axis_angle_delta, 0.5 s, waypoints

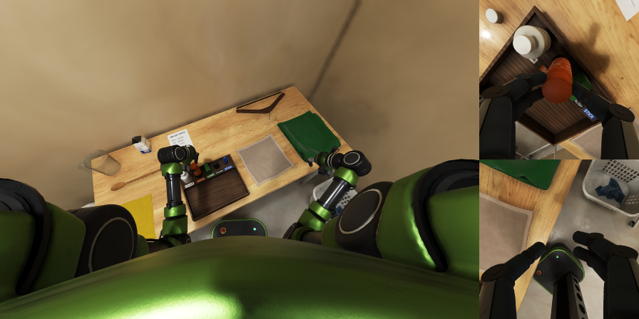R 391 -402 204, 16 -13 -98, -61 -79 0, 36, tips 0 -27 145, 12 26 146, -12 26 146. L 449 228 159, -5 2 -100, 91 -41 -5, 30, tips 0 23 144, 12 -24 146, -12 -24 146. Base. Camera 93 -3 942, 44 -2 -90, -4 -100 0

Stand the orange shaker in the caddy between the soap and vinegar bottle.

right position: 0.0 0.0 0.0; gripper: 3.7; thumb: 0.0 -0.1 0.0; index: 0.0 0.1 0.0; middle: 0.0 0.1 0.0
left position: -0.1 0.0 -1.1; rotation: 0.57 -0.46 0.68 0.4; gripper: 1.5; thumb: 0.0 -1.2 -0.4; index: 0.0 1.0 -0.3; middle: 0.0 1.1 -0.3
base: 0.0 0.0 0.0
